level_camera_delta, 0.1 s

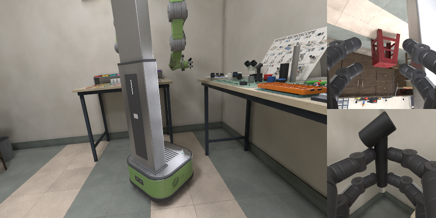R 259 -17 1525, 67 1 75, 75 0 -67, 9, tips 18 -12 145, 18 12 145, -18 12 145, -18 -12 145. L -247 213 1253, -51 74 -43, 64 0 -77, 50, tips 18 33 147, 18 -33 147, -18 -33 147, -18 33 147. Base. Camera 943, -2 26 97, 100 8 0

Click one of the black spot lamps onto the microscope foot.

R503501501500500500491t500525486i500462474m500463476r500537475 L502500501500500500501t500500500i500500500m500500500r500500500 B547490438
